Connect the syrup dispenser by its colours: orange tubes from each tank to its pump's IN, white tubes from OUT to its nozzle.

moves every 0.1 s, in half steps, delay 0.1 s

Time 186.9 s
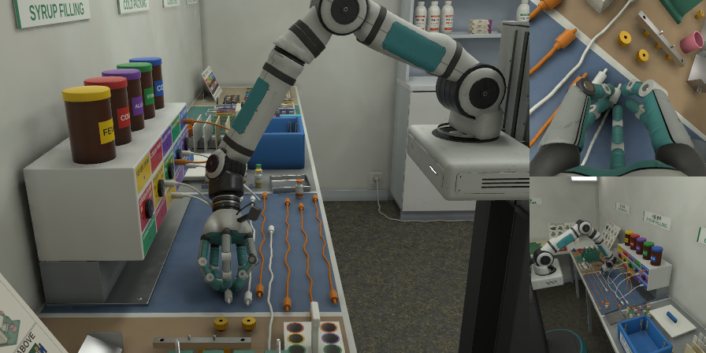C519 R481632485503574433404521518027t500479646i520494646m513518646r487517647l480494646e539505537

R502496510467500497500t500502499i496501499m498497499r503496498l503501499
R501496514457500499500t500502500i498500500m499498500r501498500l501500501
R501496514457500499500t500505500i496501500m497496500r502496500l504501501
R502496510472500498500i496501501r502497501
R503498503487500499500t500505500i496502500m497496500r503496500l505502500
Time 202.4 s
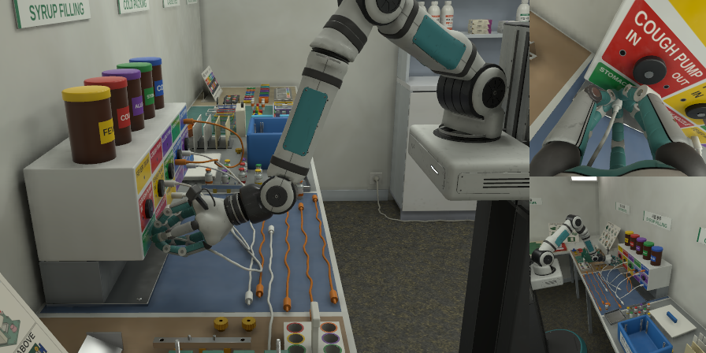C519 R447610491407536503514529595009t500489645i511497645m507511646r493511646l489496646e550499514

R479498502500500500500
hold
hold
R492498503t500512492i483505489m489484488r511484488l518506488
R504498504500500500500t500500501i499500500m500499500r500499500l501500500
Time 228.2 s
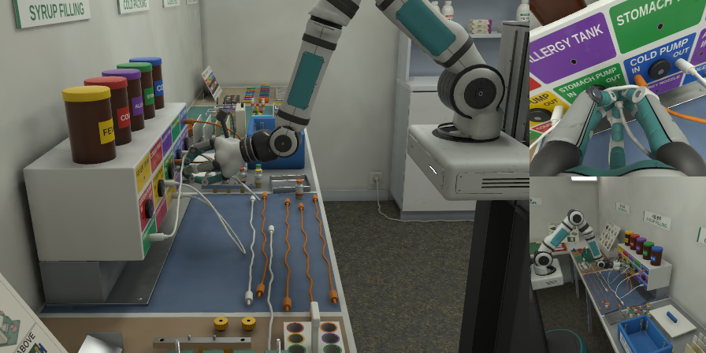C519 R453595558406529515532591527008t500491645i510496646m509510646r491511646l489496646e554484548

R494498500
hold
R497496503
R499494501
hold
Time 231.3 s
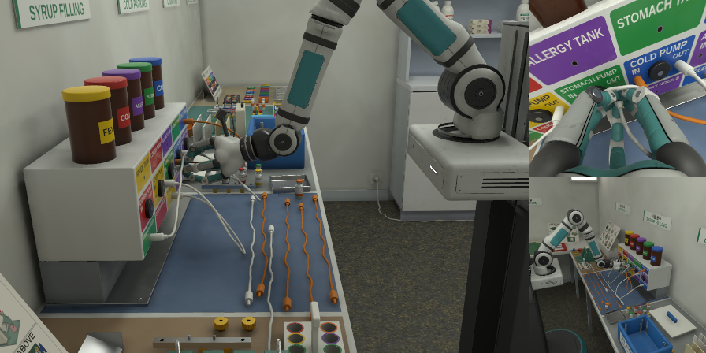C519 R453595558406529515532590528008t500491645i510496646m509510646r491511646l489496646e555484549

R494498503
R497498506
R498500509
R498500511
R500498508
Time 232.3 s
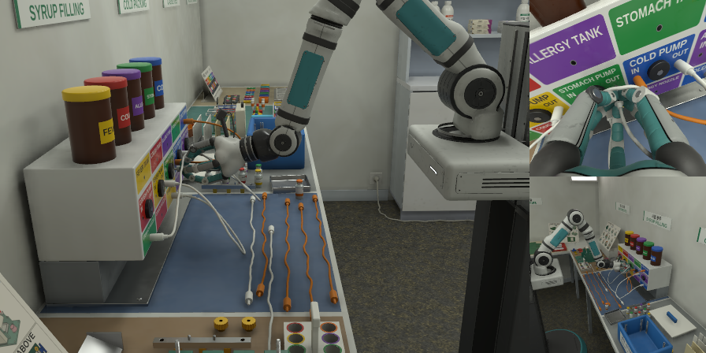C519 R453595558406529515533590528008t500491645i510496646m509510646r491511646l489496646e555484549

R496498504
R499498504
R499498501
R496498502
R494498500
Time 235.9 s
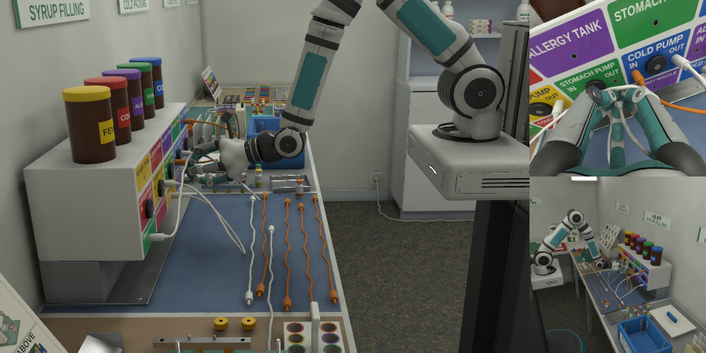C519 R455596557406529515533590528008t500491645i510496646m509510646r491511646l489496646e555484548

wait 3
R502496504
R499492507499496499500
R496490510499492499500
R496490510500492500500
R495494509
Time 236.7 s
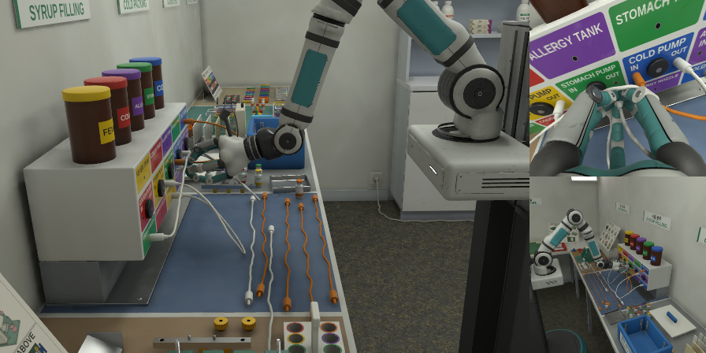C519 R455595558405530510532590529008t500491645i510496646m509510646r491511646l489496646e556483550

R493496507
R492496506
R492494506
R490496507
R490496507
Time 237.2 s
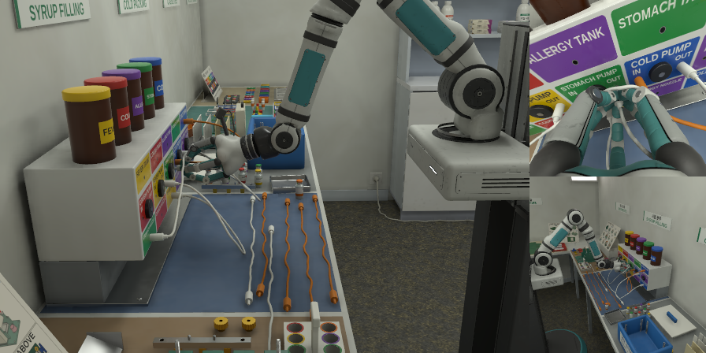C519 R453595558405530510532590530008t500491645i510496646m509510646r491511646l489496646e555483551

R503496503
R503498506
hold
R500496506
hold
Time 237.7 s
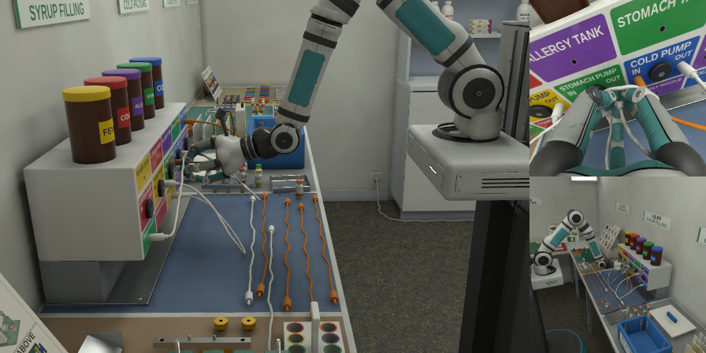C519 R453595558405530510532590530008t500491645i510496646m509510646r491511646l489496646e555483551

hold
R495496509
R489496509
R483496506
R478496507
R472496507
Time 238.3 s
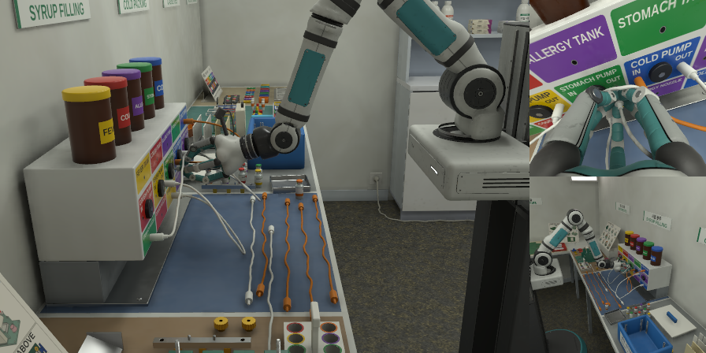C519 R452595558405531510532590530008t500491645i510497646m509510646r492511646l490497646e555484551

R466496507
R461496507
R455496507
R455498507
hold
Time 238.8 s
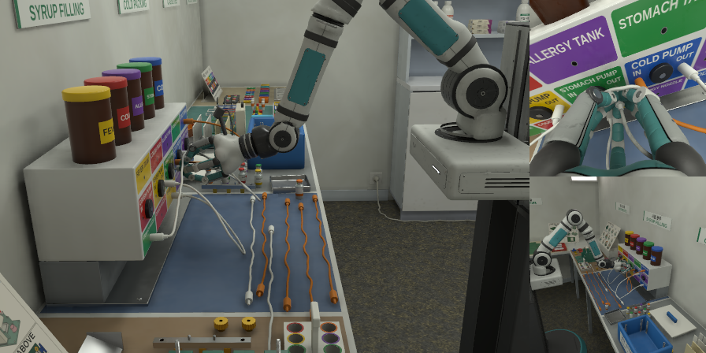C519 R451594558405531510533590530008t500494643i509498644m510511647r491512647l490499645e555484551

Rt500519486i470508475m476470470l533508473
hold
R466498507
R485496508499500501500
R507496507497500500500
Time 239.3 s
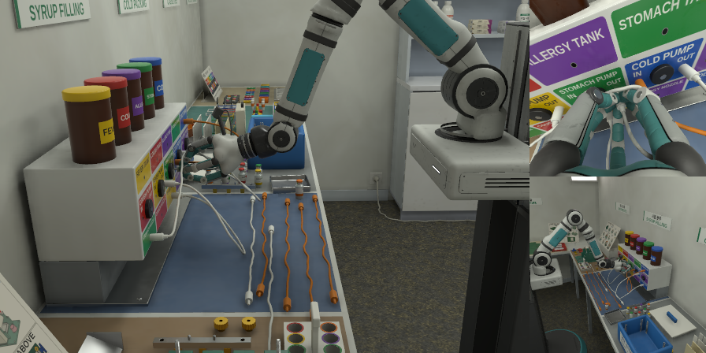C519 R451594558406531510533590530009t500495643i509499644m511511647r491513647l490500645e554484551

R519496506499502499500
R527492506498502496500
R535486500497500489500
R541480497496498480500
R541476491495498473500
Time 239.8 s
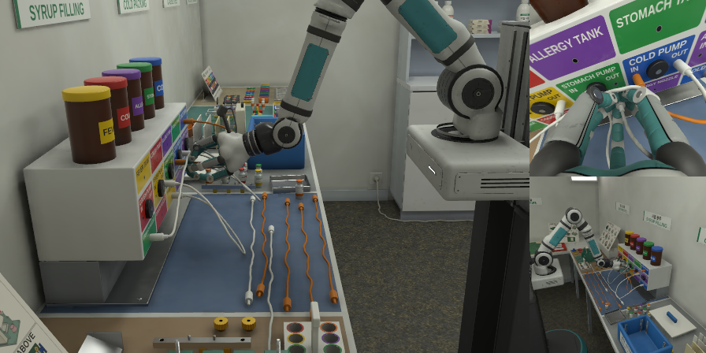C519 R457593558408538509539588529009t500494643i509498644m511511647r491513647l490499645e563477550

R538474486493498469500
R532472480494496468500
R527472479496494469500
R522476482495496476500
R515482487497496486500
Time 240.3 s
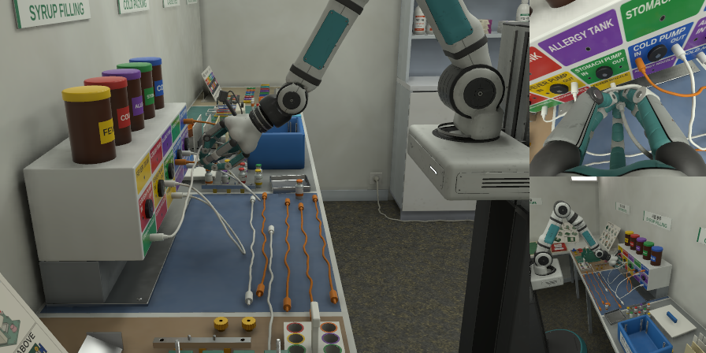C519 R466587553421561504560575527009t500494643i509498644m511511647r491513647l490499645e579468549

R508490494498498493500
R504494498
hold
hold
hold
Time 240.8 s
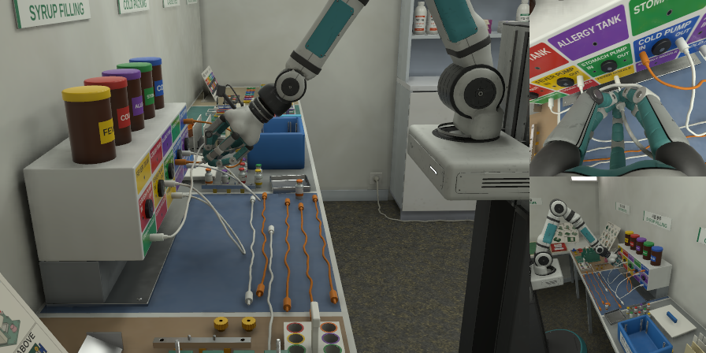C519 R467586551424565503563573527009t500494643i510498644m511511647r491513647l490499645e581467549

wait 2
R504490493500498494500
R505482480500494489500
R507472469498492479500
R511466461497492470500
R510460457497490468500
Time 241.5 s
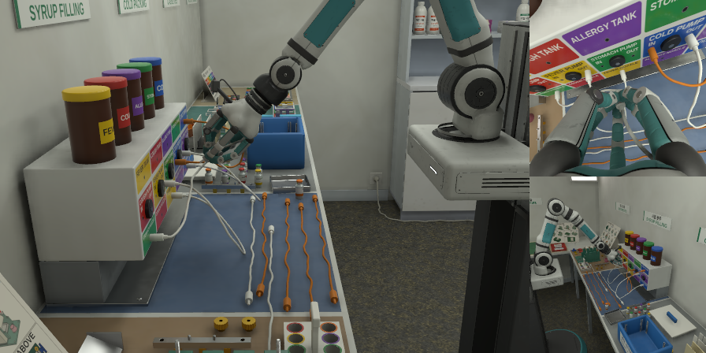C519 R469581545434575498572563529009t500494643i510498645m511511647r491513647l490499645e585465548

R510462454497488465500
R510462454499488463500
R510462457500490462500
R510464457500490465500
R511466459500490470500
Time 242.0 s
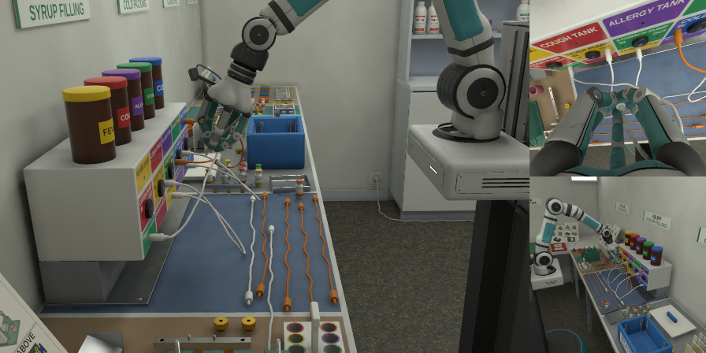C519 R471572532463593493585537537009t500494643i510498645m511511647r491513647l490499645e584466545

R510472468501492484500
R508480480500494497500
R505490491
hold
R501498501
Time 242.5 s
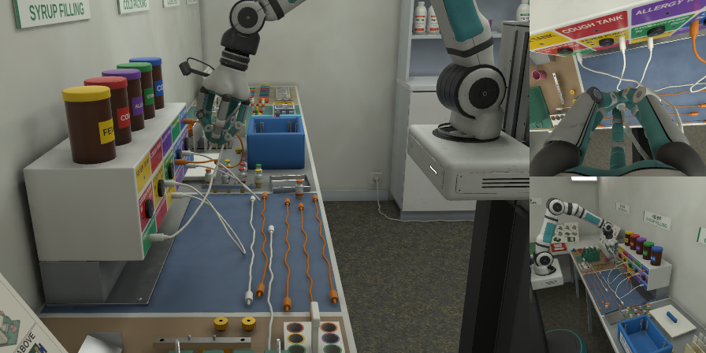C519 R473568527470595492586531541009t500494643i510498645m511511647r491513647l490499645e584466544

hold
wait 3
R493504510496502513500
R487510520495506528500
R483516530496510540500
R481520532496512548500
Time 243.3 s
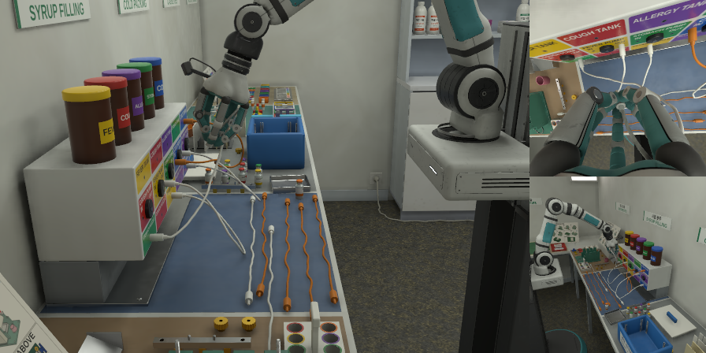C519 R470569529457590491582544538009t500494643i510498645m511511647r491513647l490499645e587465545

R484520532496510551500
R487520534499510548500
R490520537502510548500
R492522536501510550500
R493524534502510548500
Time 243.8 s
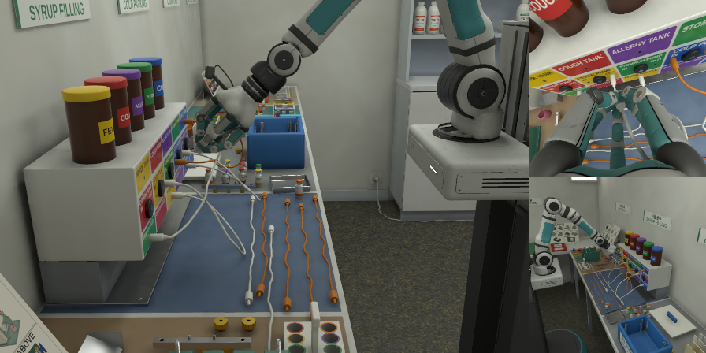C519 R465575538421561496558576530009t500494643i510498645m511511647r491513647l490499645e586465546

R494524538503512547500
R496526540503512547500
R495530544505514545500
R485544557505514530500
R473562568505514513500
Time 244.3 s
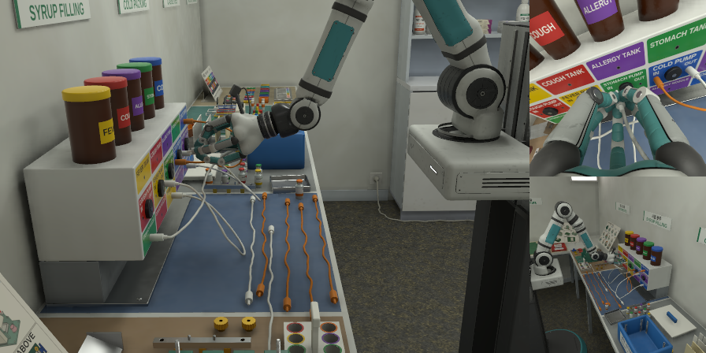C519 R462582549404525507526592529009t500494643i510498645m511511647r491513647l490499645e565476547

R465560555502512504500
R466548531
R478526512500502500500
hold
hold
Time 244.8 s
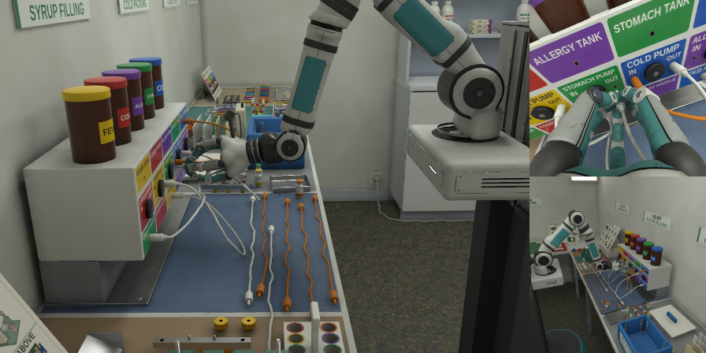C519 R454594559404522514526592528009t500494643i510498645m511511647r491513647l490499645e553486550

hold
hold
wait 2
R501498501
R497498500500502500500
R492498500
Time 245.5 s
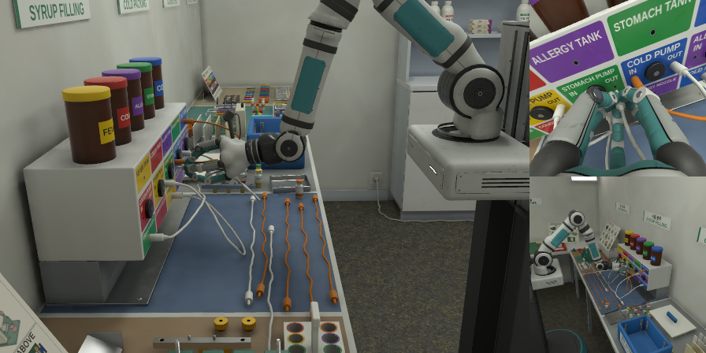C519 R454594559404523515526592528009t500494643i510498645m511511647r491513647l490499645e553486549

R489498500
R490498502
R493500502
R493498502
R492498503
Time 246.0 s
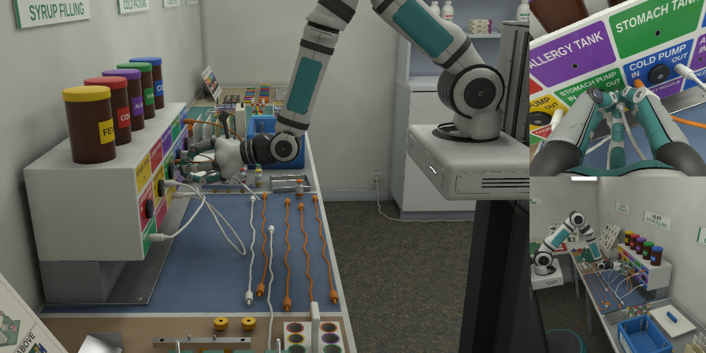C519 R451594558404523515526592528009t500494643i510498644m511511647r491513647l490499645e552486549

R490500502
R487500502
R501498501
hold
hold
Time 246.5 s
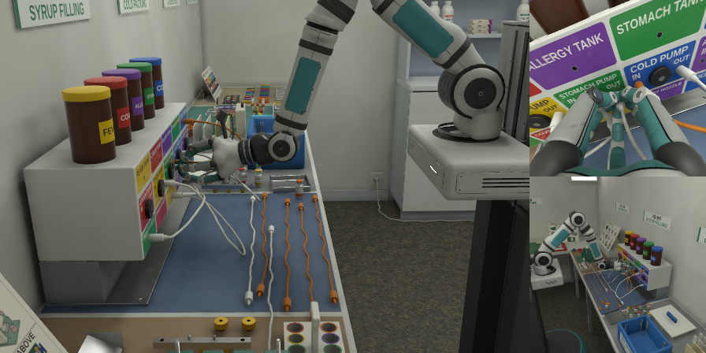C519 R450594559404522515526592528009t500494643i510498645m511511647r491513647l490499645e552487549

hold
hold
hold
R497500500
R489500500
R483498501
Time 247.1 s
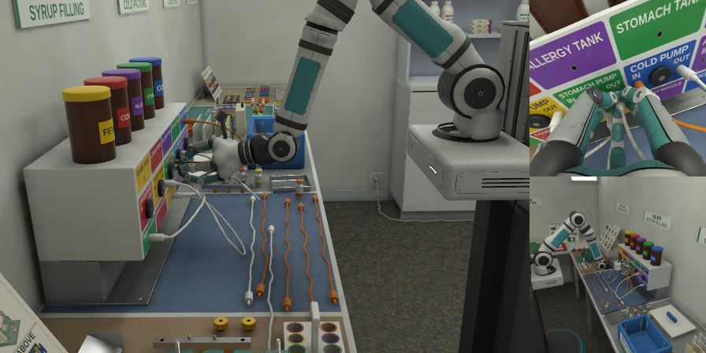C519 R450594559404523515526592528009t500494643i510498644m511511647r491513647l490499645e552487549

R477498501
R472498501
R466498501
hold
hold
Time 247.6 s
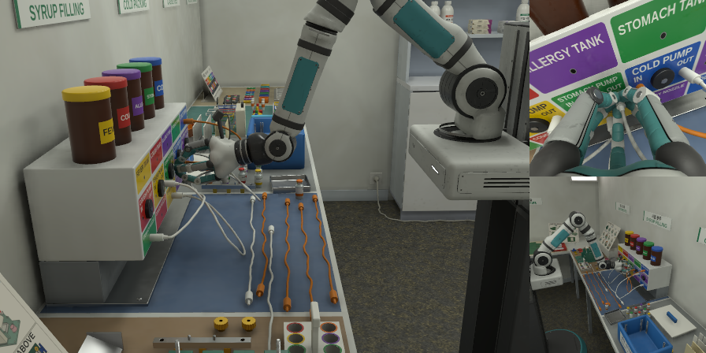C519 R449594559404523515527592528009t500494643i510499644m511511647r491513647l490499645e551488549

R490500502t500519486m476471470
R503498500t500511491i479505483m481478479r516477480l523505482
R507498501500500500500t500495499i498499496m493495492r505493493l503499495
R508498500t500483503i512495502m502507499r496506499l488494501
R514496499t500483504i514495503m504510500r495508500l486494502
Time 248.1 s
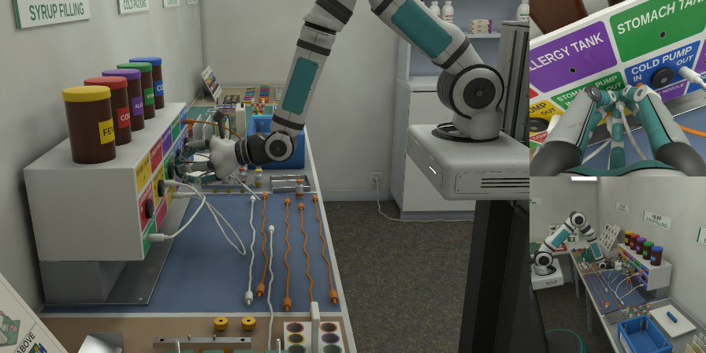C519 R449594559404523515527592528014t500488643i512496644m511512646r490513646l488496644e551487549

R523494499i514495503m504511501r494509501l486495502
R527492500t500495501i507498501m503506501r496505501l493498501
R531490502t500499500i502500500m501502500r499501500l498500500
R537482501i499500500m500499500
R537476501i499500500
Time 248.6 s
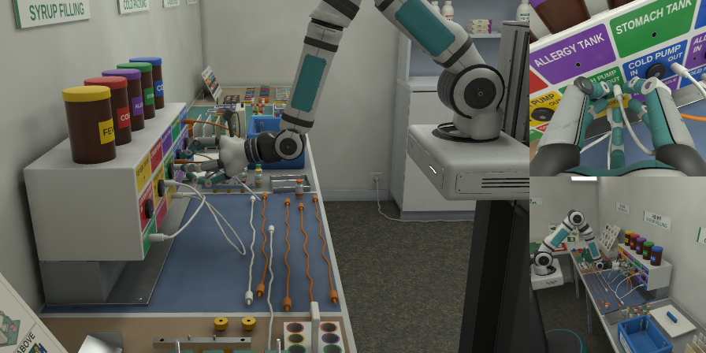C519 R456592558404523515527592528034t500475647i524492646m515521647r485520646l476492646e555483549

R526482502i499500500
hold
hold
hold
hold
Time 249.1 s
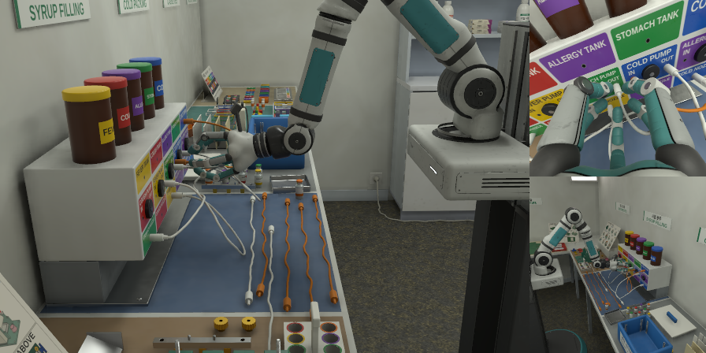C519 R459590558404523515527592528034t500475647i523492646m515520647r485520646l476492646e558481549

R507498501
R531494502500500497500
R555488502505498494500
R564486502532490486500
R558488502561480475500
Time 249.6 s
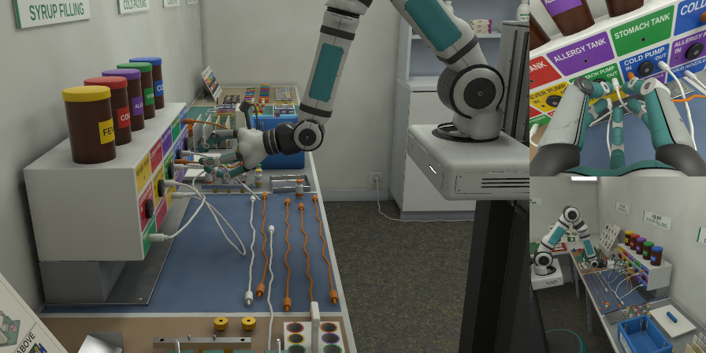C519 R469589558405527515531587538033t500475647i523492646m515520647r485520646l476492646e564476549

R547490502581470471500
R538492503588462470500
R535494503589458471500
R534494501588456472500
R533494503588454472500
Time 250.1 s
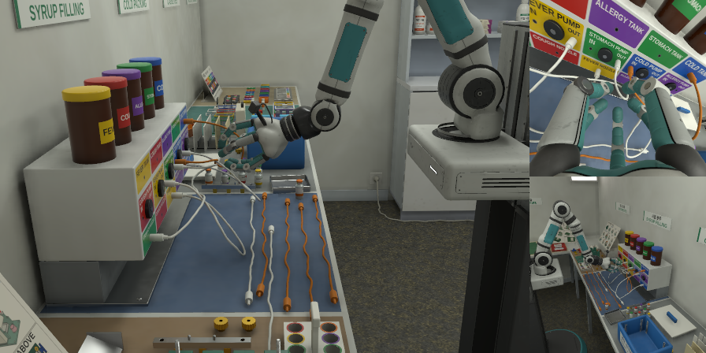C519 R480587558410542511522522595033t500475647i523492646m515520647r485520646l476493646e578468550

R533494503587452474500
R531494502585448475500
R528496502584444474500
R528500502581442474500
R527502503580440476500
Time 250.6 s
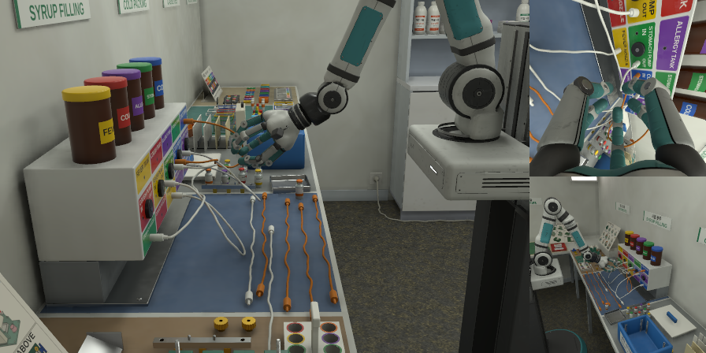C519 R488587558418557507470447579033t500475647i523492646m515520647r485520646l476493646e590464550

R527504503580438476500
R526508502575436474500
R524512500571434473500
R520512502564436472500
R514508502540458474500
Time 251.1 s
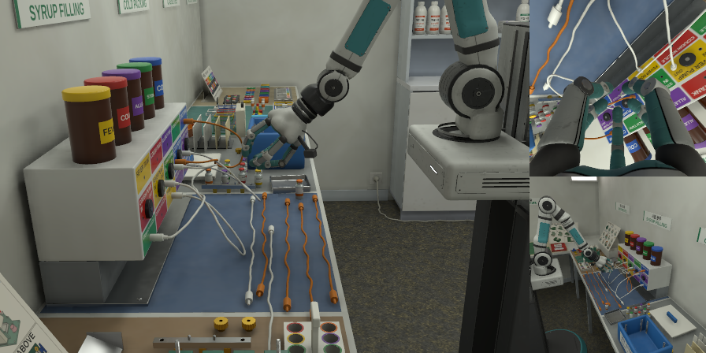C519 R494590558430572505428430501033t500475647i523492646m515520647r485520646l476493646e596462550

R507504501515482481500
R506504500504494484500
R506504503502498486500
R506504505502498486500
R504502501501498484500
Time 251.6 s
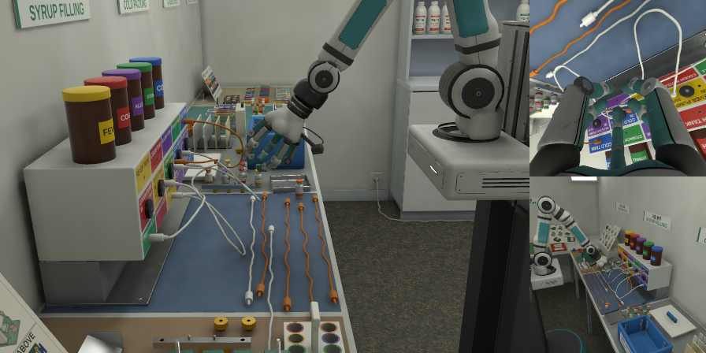C519 R496592558442581505419443489033t500475647i523492646m515520647r485520646l476493646e597462550

R504504498499496486500
R506506500504490481500
R511512502513470468500
R514518502521448460500
R514522502527428462500
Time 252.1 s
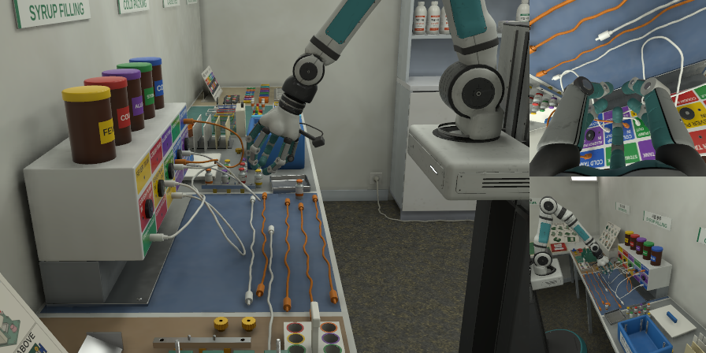C519 R499595558463593503413466465033t500475647i523492646m515520647r485520646l476493646e592463550

R514522502529414469500
R516524501524408474500
R516526501520404472500
R514528502516402471500
R513530501513408471500
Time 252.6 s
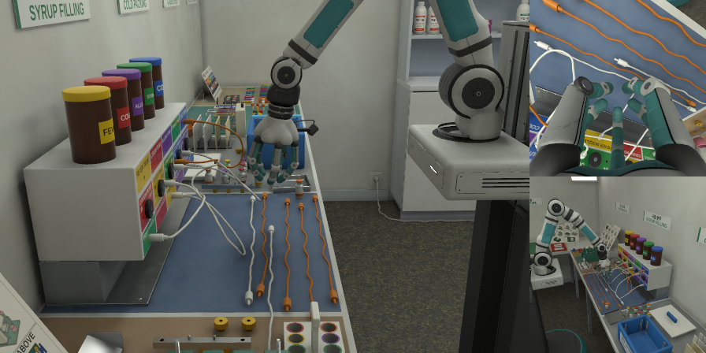C519 R503602558486599503460497409033t500475647i523492646m515520647r485520646l476493646e583466551

R516536501508438477500
R518538501502470483500
R514524502500490492500
hold
hold
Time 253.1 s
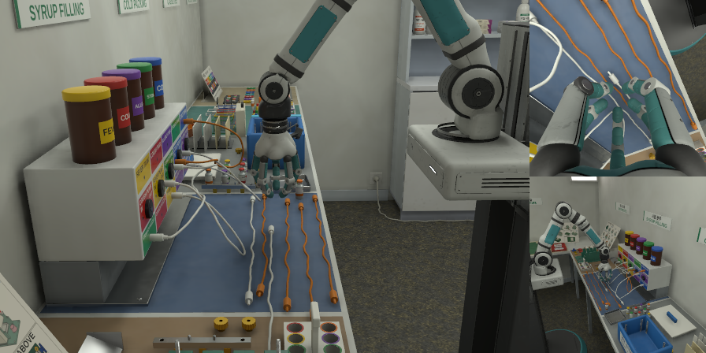C519 R507610558501600504498504400033t500475647i523492646m515520647r485520646l476493646e573471551

hold
hold
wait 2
R496530502
R489562500
R485574502
